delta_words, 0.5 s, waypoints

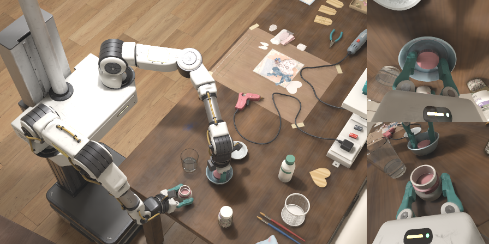R -27 1552 766, 78 34 52, 55 0 -83, 50. L 102 1543 849, 0 100 0, 40 0 -92, 42. Camera 1573, -2 82 57, 100 2 0

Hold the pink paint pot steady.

R down 1 tipaway 0 close 8 L left 27 up 49 near 17 ccw 9 close 5
